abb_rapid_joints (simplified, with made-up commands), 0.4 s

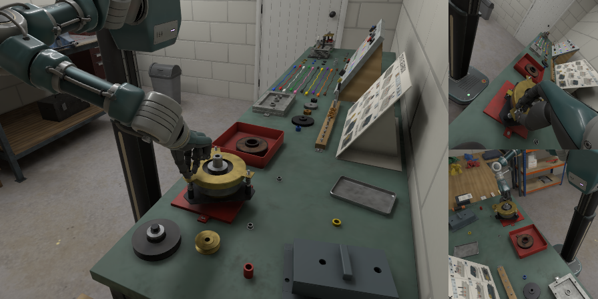R joints 56 84 -79 96 128 -66 -97, 381 -343 128, 0 6 -100, -3 100 6, 5, tips 15 33 124, 24 52 126, 7 54 125, -11 42 56, -22 42 51. Torso joints 827. Base. Camera 713 -849 534, -37 78 -51, 91 42 -2
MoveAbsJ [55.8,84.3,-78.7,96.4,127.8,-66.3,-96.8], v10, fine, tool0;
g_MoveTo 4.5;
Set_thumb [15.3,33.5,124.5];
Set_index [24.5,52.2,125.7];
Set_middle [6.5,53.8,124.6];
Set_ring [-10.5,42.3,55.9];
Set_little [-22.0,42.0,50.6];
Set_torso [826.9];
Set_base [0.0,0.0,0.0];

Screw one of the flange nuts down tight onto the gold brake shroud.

MoveAbsJ [55.6,84.0,-78.9,96.2,127.3,-66.0,-96.7], v20, fine, tool0;
g_MoveTo 0.3;
Set_thumb [16.5,40.2,122.6];
Set_index [23.1,46.8,123.6];
Set_middle [6.5,51.6,123.7];
Set_ring [-10.8,42.5,55.6];
Set_little [-21.6,41.9,50.5];
